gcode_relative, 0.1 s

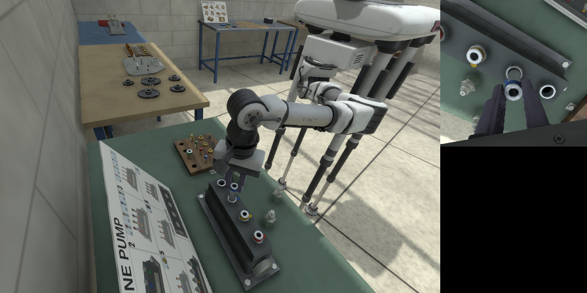R 801 193 175, -1 2 -100, 57 -82 -2, 21. Base. Camera 1063 439 596, -49 -60 -64, -81 58 8

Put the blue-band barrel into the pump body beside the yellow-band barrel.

G91 G1 X-0.2 Y-0.4 Z-9.1 A0.0 B0.0 C0.0 S12.9
